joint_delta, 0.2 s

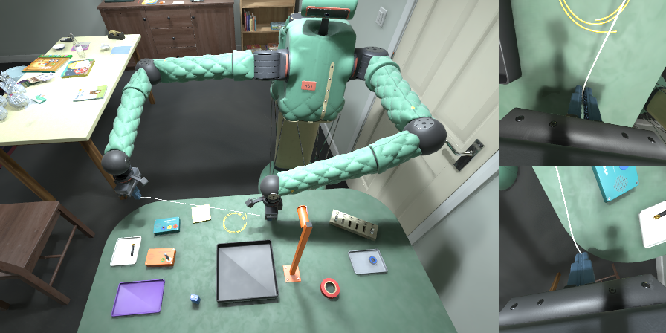R joints 112 89 -119 93 90 -82 -80, 624 -791 887, -1 0 -100, 99 -10 -1, 0. L joints 96 2 -112 91 95 -68 -3, 680 -243 815, 0 0 -100, -100 0 0, 6. Torso joints 622. Camera 1202 -312 1736, -66 -1 -75, -1 100 -1

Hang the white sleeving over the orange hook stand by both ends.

R500500500500498500500500 L500500500499501499499495
